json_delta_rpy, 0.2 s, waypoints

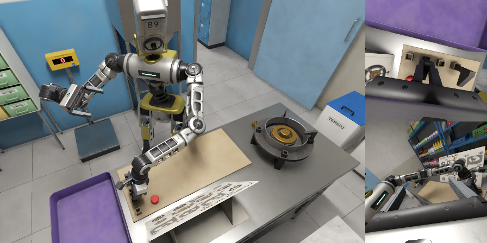R 410 -118 402, -6 99 -10, 96 3 -28, 110. L 612 89 81, 21 -24 -95, -74 -67 0, 14. Base. Camera 941 403 946, -68 -19 -71, -26 97 -1

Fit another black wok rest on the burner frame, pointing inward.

{"right": {"position": {"x": -0.1, "y": -0.8, "z": 0.2}}, "left": {"position": {"x": -5.2, "y": 19.3, "z": 50.0}, "rotation": {"roll": 0.8, "pitch": -0.1, "yaw": 0.0}, "grip": 0.00}, "base": {"forward": 0.0, "left": 0.1, "turn_left": 0.0}}
